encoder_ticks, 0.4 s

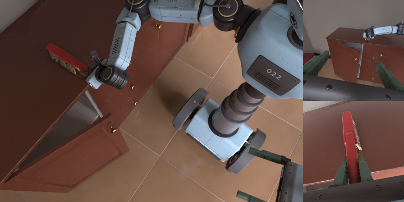R joints 65 68 -73 101 -150 107 110, 441 -563 63, 9 -80 -59, -99 -11 0, 23. L joints 55 48 -30 121 -78 55 -25, 426 90 290, 28 -93 -25, -95 -23 -19, 110. Torso joints 271. Camera 625 -52 897, -28 -25 -93, -66 75 -1
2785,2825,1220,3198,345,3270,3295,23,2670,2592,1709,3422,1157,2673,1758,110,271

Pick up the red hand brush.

2800,2868,1233,3325,353,3265,3245,0,2669,2593,1709,3423,1158,2673,1758,110,271
